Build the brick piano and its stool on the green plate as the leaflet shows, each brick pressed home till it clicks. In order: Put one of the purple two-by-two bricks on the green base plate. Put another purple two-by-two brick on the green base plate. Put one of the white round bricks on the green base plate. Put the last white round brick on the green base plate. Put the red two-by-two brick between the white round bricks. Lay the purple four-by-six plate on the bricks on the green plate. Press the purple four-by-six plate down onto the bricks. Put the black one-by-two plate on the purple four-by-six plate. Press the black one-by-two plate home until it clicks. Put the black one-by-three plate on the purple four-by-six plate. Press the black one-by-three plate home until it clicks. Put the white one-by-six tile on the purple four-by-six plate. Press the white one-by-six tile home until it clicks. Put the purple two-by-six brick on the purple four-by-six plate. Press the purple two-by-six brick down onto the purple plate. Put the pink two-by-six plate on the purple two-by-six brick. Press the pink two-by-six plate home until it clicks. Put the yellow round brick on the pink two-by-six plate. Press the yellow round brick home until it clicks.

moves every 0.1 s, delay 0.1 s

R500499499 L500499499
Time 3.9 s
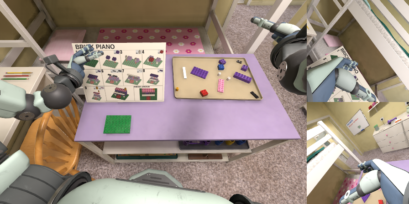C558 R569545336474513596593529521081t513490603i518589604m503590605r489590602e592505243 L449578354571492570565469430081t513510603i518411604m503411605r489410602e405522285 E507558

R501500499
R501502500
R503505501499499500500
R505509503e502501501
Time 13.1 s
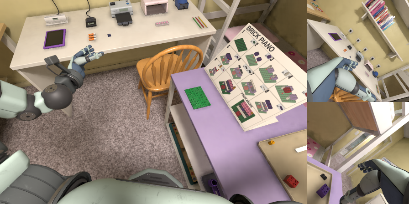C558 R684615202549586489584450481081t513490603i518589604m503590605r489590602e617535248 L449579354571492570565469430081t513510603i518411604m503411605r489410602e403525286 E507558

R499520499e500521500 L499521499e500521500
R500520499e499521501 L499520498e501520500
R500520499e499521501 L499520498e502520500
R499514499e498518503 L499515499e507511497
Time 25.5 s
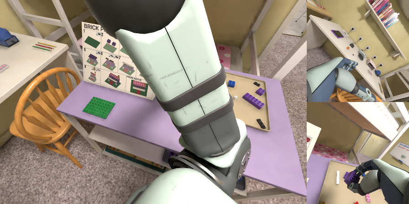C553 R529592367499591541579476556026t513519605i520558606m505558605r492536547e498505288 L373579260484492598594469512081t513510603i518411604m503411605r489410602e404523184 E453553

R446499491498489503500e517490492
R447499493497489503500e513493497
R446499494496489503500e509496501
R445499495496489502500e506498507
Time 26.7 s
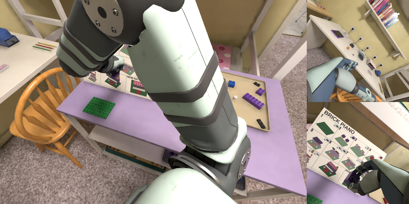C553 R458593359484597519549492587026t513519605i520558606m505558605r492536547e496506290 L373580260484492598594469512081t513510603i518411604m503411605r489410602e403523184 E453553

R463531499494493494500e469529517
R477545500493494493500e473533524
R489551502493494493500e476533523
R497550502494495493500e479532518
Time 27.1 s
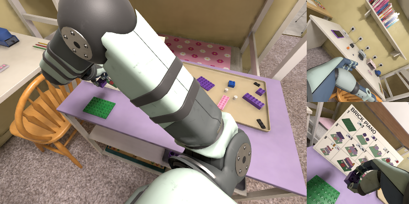C553 R444610359493600506538497592026t513519605i520558606m505558605r492536547e482520298 L373580260484492598594469512081t513510603i518411604m503411605r489410602e404523184 E453553

R499543501494496494500
R500533500496498496500
R500522500498499498500
R501514500
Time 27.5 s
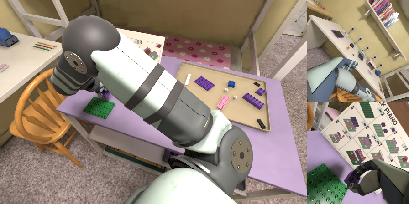C553 R443625359500600500535500594026t513519605i520558606m505558605r492536547e477530303 L373579260484492598594469512081t513510603i518411604m503411605r489410602e404523184 E453553

R501507500
R501502500
R501500500t501523493m500489496
hold
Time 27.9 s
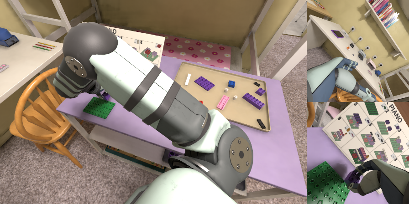C553 R443627359500600500535500594026t513519605i520558606m505558605r492536547e476531303 L373579260484492598594469512081t513510603i518411604m503411605r489410602e404523184 E453553

hold
hold
R502500500
R503500501
hold
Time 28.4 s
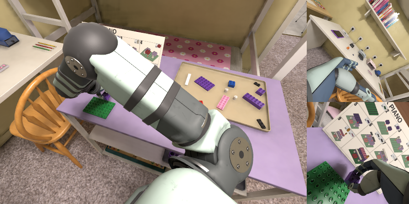C553 R443627359500600500535500594026t512519604i520558606m505558605r492536547e476531304 L373579260484492598594469512081t513510603i518411604m503411605r489410602e404523184 E453553

hold
hold
R502502495
R503506491500499500500
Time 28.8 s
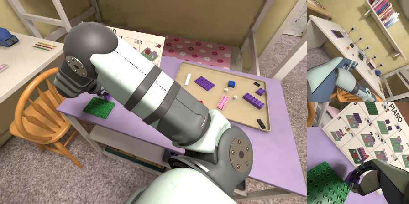C553 R444627359500600500535500594026t512519604i520558606m505558605r492536547e476531304 L373579260484492598594469512081t513510603i518411604m503411605r489410602e404523184 E453553

R503515493
R502521497
R501517500
hold
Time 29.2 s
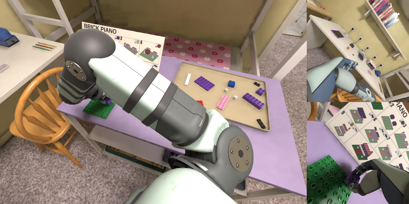C553 R444635356500600500534500594026t512519604i520558606m505558605r492536547e474535304 L373579260484492598594469512081t513510603i518411604m503411605r489410602e404523184 E453553

hold
hold
hold
hold
hold
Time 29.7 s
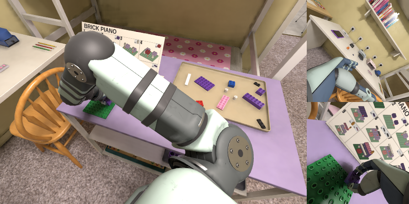C553 R444635356500600500534500594026t512519604i520558606m505558605r492536547e474535304 L373579260484492598594469512081t513510603i518411604m503411605r489410602e404523184 E453553

R501501499
R500502498499501501500
R500502499
R500502500
R501502500
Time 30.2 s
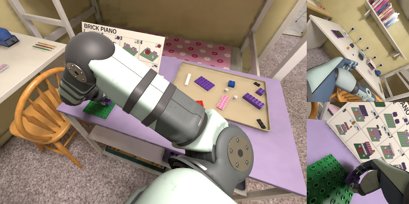C553 R444636356499600499535501594026t512519604i520558606m505558605r492536547e474536305 L373579260484492598594469512081t513510603i518411604m503411605r489410602e404523184 E453553

R502502500
R502504500
R501507500
R501510500t503523493
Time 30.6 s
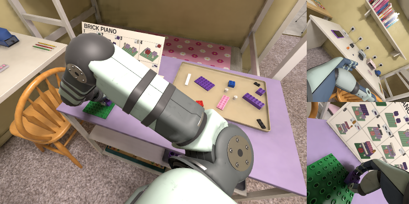C553 R444636356499600499535501594026t512519604i520557605m505558605r492536547e474536305 L373579260484492598594469512081t513510603i518411604m503411605r489410602e404523184 E453553

R502512500
hold
hold
R501505499499500499500
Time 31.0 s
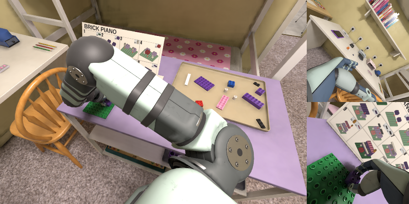C553 R443638357499600500535501594026t512518604i520557605m505557605r492536547e473538306 L373579260484492598594469512081t513510603i518411604m503411605r489410602e403523185 E453553

R501501499
hold
hold
hold
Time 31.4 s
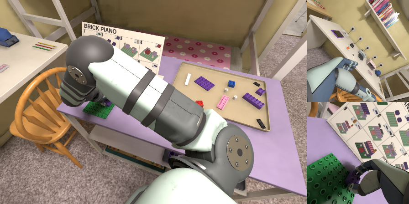C553 R443637356500600499535501594026t512518604i520557605m505557605r492536547e473537305 L373579260484492598594469512081t513510603i518411604m503411605r489410602e404523184 E453553

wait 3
R501501499t502513498i499494499m500495499
R501500499t500499500i500499500m500499500
Ri500501500m500501500
R501499499
R501496499t500500499i500501500m500501500
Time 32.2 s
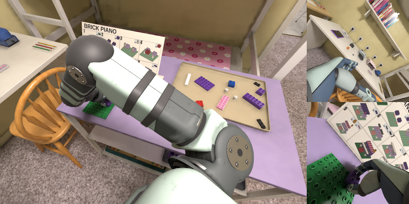C553 R443637356500600499535501594030t512516605i520558605m505558605r492536547e474537305 L373579260484492598594469512081t513510603i518411604m503411605r489410602e404523184 E453553

R502491500t500499500i500501500m500501500
R502485500501500500500t500496500i500505500m500505500
R502482500t501493500i500508500m500507500r500499504
R501488499t501496500r500497505
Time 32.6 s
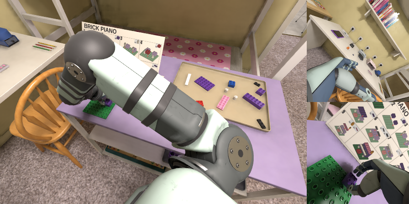C553 R444632356500600500535500594038t512513604i520563606m505563605r492536548e475533304 L373579260484492598594469512081t513510603i518411604m503411605r489410602e404523184 E453553

Rt500499500r500498506
R501499500t500501500i500501500r500499504
Rm500501500r500500503
Rr500500502
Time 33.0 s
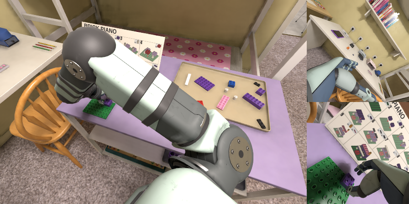C553 R444631356500600500535500594043t512512604i520567606m505566605r492534554e475533303 L373579260484492598594469512081t513510603i518411604m503411605r489410602e404523184 E453553

Rt500498501i499503501m500497498
Rt500491501i497511501m499482489
Rt500484500i495518499m499472473
Rt500481498i495518497m500476465
Ri495512497m501487472
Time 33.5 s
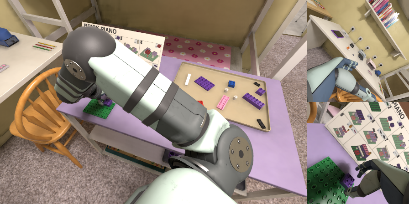C553 R444631356500600500535500594049t512501605i516581606m504543587r492534555e475533303 L373579260484492598594469512081t513510603i518411604m503411605r489410602e404523184 E453553

hold
Rm501498494
Rm500500496
Rt500503501i500496501
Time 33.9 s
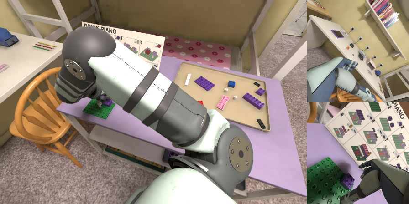C553 R444631356500600500535500594060t512490603i513589603m505536566r492534555e475533303 L373579260484492598594469512081t513510603i518411604m503411605r489410602e404523184 E453553

R501492500t500509501i500490502m500501498
R502482500t500512501i500487501
R503467500500501500500t500513501i500487501
R504456499t500512500i500489500
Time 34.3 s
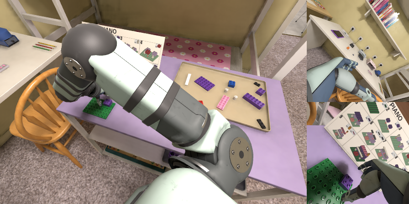C553 R444626356500600500535500594045t512500604i513578605m505537563r492534555e478528302 L373579260484492598594469512081t513510603i518411604m503411605r489410602e404523184 E453553

R505448499500502500500t500511500
R507445500500503500500t500505500i500495500
R517449501500503500500t500504500i500495500
R529457503500503500500t500503500
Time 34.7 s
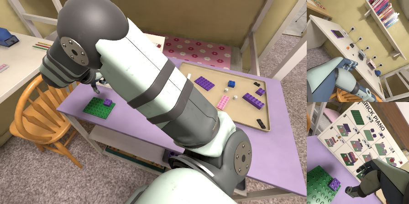C553 R446604356500600500538500593030t512510605i513569605m505537563r492534555e485516296 L373579260484492598594469512081t513510603i518411604m503411605r489410602e404523184 E453553

R543473504500503500500
R552488505499503500500t500503500i500495500m500500499
R557497505499503500500t500499500i500499500m500500499
R558500505500504500500t501500500m499500500
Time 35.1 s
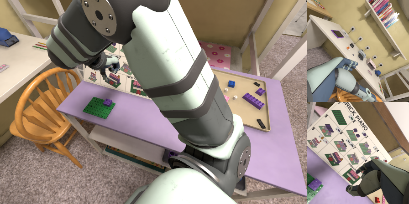C553 R464595358500600500542500591024t512514605i513564605m505537562r492534555e499506296 L373579260485492598594469512081t513510603i518411604m503411605r489410602e404523184 E453553

R558501505500504500500i500502500m500500501
R558501506500504500500t500501500
R557500505500504500500
R557500505500504500500
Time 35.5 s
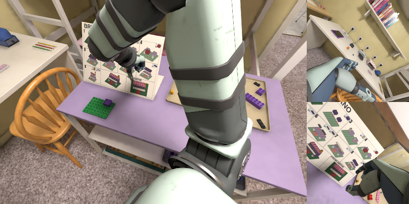C553 R485595360500600500546500589025t513513605i513565605m505537563r492534555e511502298 L373579260485492598594469512081t513510603i518411604m503411605r489410602e404523184 E453553

R559500505500504500500
R558501505500504499500
R558501505500505499500e524496498
R557501506500505500500e505495487
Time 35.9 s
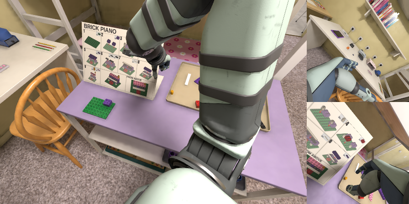C553 R512595363500600500552500585025t513514605i513565605m505537563r492534555e528499299 L373579260485492598594469512081t513510603i518411604m503411605r489410602e403523184 E453553

R556500505500505500500e493495484
R557499504500505500500e495497490
R558499505500504500500e503499499
R558500506500504500500e508501505
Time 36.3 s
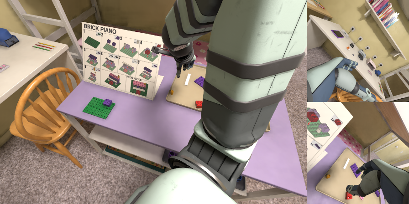C553 R532595365500600500558500582025t513514605i513565605m505537563r492534555e527497295 L373580260484492598594469512081t513510603i518411604m503411605r489410602e403523184 E453553

R559501506500505500500e507503509
R558501505500505500500e502504513
R557501504500505499500e499506518
R558500504500505499500e500508522
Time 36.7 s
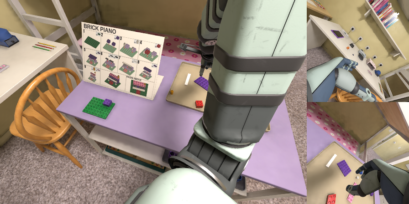C553 R559595368499600500563501577025t513514605i513565605m505537563r492534555e529499300 L373579260485492598594469512081t513510603i518411604m503411605r489410602e403523184 E453553

R557500505500505500500e503511526
R558500505500505500500e505513529
R558500505501504500500e509516531
R558500504501504500500e513519533
